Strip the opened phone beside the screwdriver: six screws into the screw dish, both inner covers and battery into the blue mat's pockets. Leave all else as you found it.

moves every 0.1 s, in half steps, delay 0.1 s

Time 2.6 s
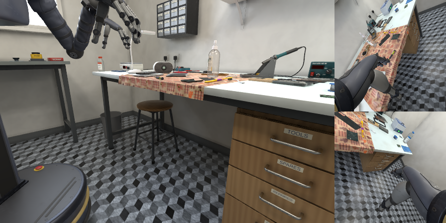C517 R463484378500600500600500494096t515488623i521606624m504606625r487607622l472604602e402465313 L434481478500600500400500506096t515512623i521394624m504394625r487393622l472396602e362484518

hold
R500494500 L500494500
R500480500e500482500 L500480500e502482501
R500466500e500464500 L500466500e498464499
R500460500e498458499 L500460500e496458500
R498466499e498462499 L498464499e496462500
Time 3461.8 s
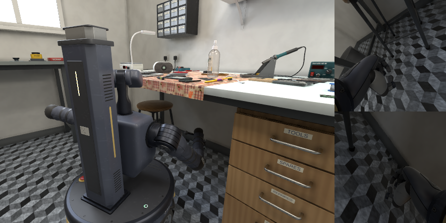C517 R563675566500600500538500592001t517535606i518560608m507543574r490540566l478539560e541641466 L402648556500600500465500407003t518466607i518440608m507456574r490460566l479461560e322575504

R524500477500506500500 L494500498 B500500517
R526500474500506500500 L494498498500498500500 B500500519
R527500472500506500500 L493500496 B500500520
R531500470499508502500 L495500497 B500500521
R538500467500508500500 L496500500 B500500521
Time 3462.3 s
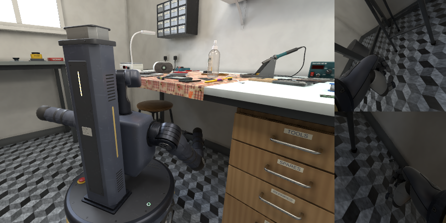C517 R561675568500600500537500593001t517535606i518560608m507543574r490540566l478539560e541642467 L392648552500600500473500404003t518466607i518440608m507456574r490460566l479461560e317574494

R539500466500508500500 L496500500 B500500522
R540500464500508500500 L497500498500498500500 B500500523
R537500464500508500500 B500500524
R538500463500508500500 L498500499 B500500523
R541500462498508499500 B500500523
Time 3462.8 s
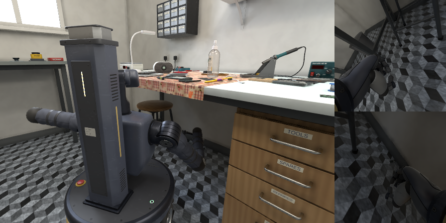C517 R560675569500600501536499593001t517535606i518560608m507543574r490540566l478539560e543644468 L381648546500600500482500402003t518466607i518440608m507456574r490460566l479461560e312573482

R544500462500510500500 B500500523
R541500462500510500500 B500500523
R541500462500508500500 L502498501 B500500522
R541500462500508500500 L503498502 B500500521
R540500464500510500500 L503500502 B500500519
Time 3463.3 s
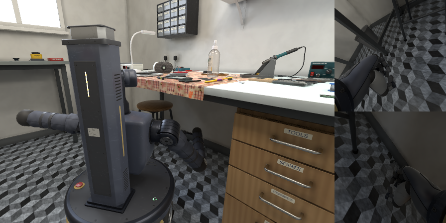C517 R560675569500600501536499593001t517535606i518560608m507543574r490540566l478539560e545645468 L371648541500600500491500400003t518466607i518440608m507456574r490460566l479461560e309573470

R536500466500508500500 L503500502500502500500 B500500518
R535500468497508501500 L503500502 B500500517
R533498471499508502500 L503500502 B500500516
R530500472500506500500 L505500503 B500500514
R529500473500506500500 L507500504500502500500 B500500512
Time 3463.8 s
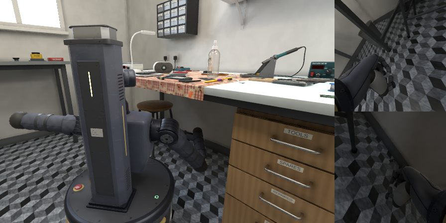C517 R561675568500600500537500593001t517535606i518560608m507543574r490540566l478539560e547645467 L365648537500600500497500400003t518466607i518440608m507456574r490460566l479461560e306574462

R525500476500506500500 L506500506 B500500509
R523500479 L504500505500502500500 B500500508
R518502483500504500500 L507500504 B500500506
R512500489 L507500504500502500500 B500500504
R512500489498502499500 L507500504
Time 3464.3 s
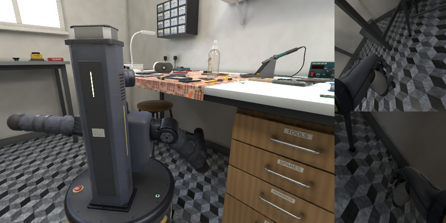C517 R563675566500600501538500592001t517535606i518560608m507543574r490540566l478539560e549645466 L364648535500600500498500400003t518466607i518440608m507456574r490460566l479461560e305575459

R511498486498502499500 L507498504500502500500 B502500500
R509500482500502500500 L507498504 B505500500
R504502479 B508500500
R498500477 B510500499
R496500476 B512500499
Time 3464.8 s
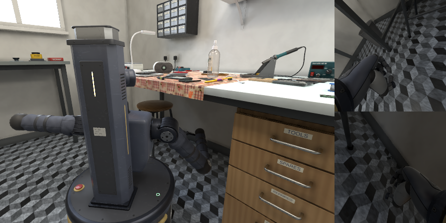C517 R566675564500600500539500592001t517535606i518560608m507543574r490540566l478539560e550645464 L365648539500600500497500400003t518466607i518440608m507456574r490460566l479461560e305576463

R497502475 B513500500
R497500475 B513500500
R496498476 B512500500
R497500479 B511500500
R498500484 B508500500
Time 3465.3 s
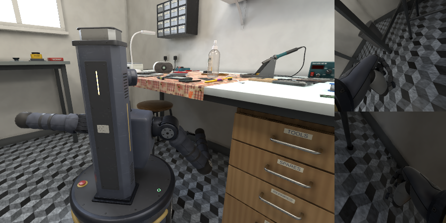C517 R565675564500600500539500592001t517535606i518560608m507543574r490540566l478539560e552646463 L366648546500600500497500400003t518466607i518440608m507456574r490460566l479461560e306576469

R498500492 B505500500
L500500500
R500500500
hold
hold
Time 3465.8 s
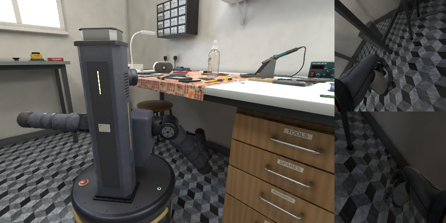C517 R565675564500600500539500592001t517535606i518560608m507543574r490540566l478539560e552646464 L366648548500600500497500400003t518466607i518440608m507456574r490460566l479461560e307576472

hold
R501500498
R502500497 L498500499 B500500502
R505500496500502500500 L495500497 B500500505
R506500494 L493500496500498500500 B500500508
R507500493 L493500493500496500500 B500500511
R510498488500502500500 L493500493 B500500513
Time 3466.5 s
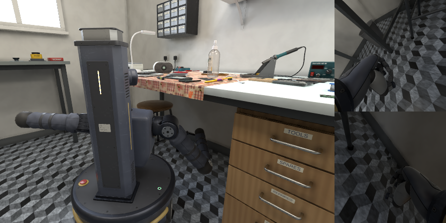C517 R565675565500600500539500592001t517535606i518560608m507543574r490540566l478539560e552646464 L364648546500600500499500400003t518466607i518440608m507456574r490460566l479461560e306575469

R515498484500504500500 L494500494 B500500515
R520500480500506500500 L494500494500498500500 B500500516
R524500477500506500500 L493500496 B500500517
R527500472500506500500 L495500497 B500500519
R528500471500506500500 L496500495500498500500 B500500521
